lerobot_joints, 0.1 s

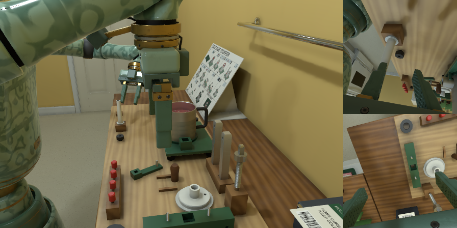R joints 123 62 -90 83 -137 142 147, 511 -428 304, 0 0 -100, 0 100 0, 110. L joints 79 54 -72 100 145 -92 -41, 458 173 123, -26 -62 -74, 94 -33 -6, 42. Torso joints 250. Base. Camera 472 -819 485, 14 91 -39, 99 -15 -1
{"right_j1.pos": 123.1, "right_j2.pos": 62.4, "right_j3.pos": -90.3, "right_j4.pos": 83.4, "right_j5.pos": -137.0, "right_j6.pos": 141.6, "right_j7.pos": 147.3, "right_grip.pos": 100, "left_j1.pos": 79.0, "left_j2.pos": 54.4, "left_j3.pos": -72.3, "left_j4.pos": 100.1, "left_j5.pos": 144.8, "left_j6.pos": -92.4, "left_j7.pos": -41.2, "left_grip.pos": 38, "t1.pos": 250.5, "forward.pos": 0.0, "left.pos": 0.0, "turn_left.pos": 0.0}

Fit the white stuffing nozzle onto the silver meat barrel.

{"right_j1.pos": 123.2, "right_j2.pos": 62.4, "right_j3.pos": -90.4, "right_j4.pos": 83.4, "right_j5.pos": -137.0, "right_j6.pos": 141.6, "right_j7.pos": 147.2, "right_grip.pos": 100, "left_j1.pos": 75.6, "left_j2.pos": 55.3, "left_j3.pos": -71.2, "left_j4.pos": 100.0, "left_j5.pos": 147.7, "left_j6.pos": -95.9, "left_j7.pos": -50.8, "left_grip.pos": 38, "t1.pos": 250.5, "forward.pos": 0.2, "left.pos": 0.3, "turn_left.pos": 0.0}
